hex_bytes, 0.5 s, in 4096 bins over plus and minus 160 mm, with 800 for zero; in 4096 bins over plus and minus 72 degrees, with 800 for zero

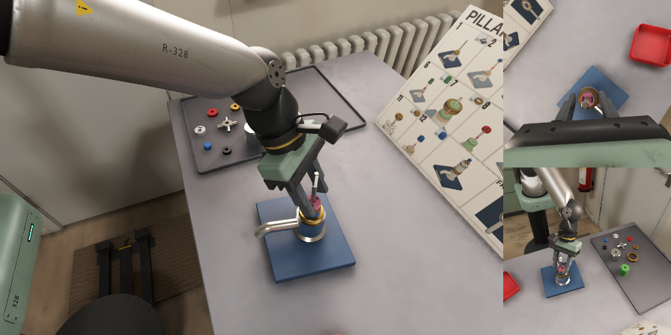R 70 405 268, 37 90 -23, -53 0 -85, 43. Base. Camera 530, -7 76 64, 100 9 0

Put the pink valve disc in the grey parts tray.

7F77FB81B800800800F89800800800
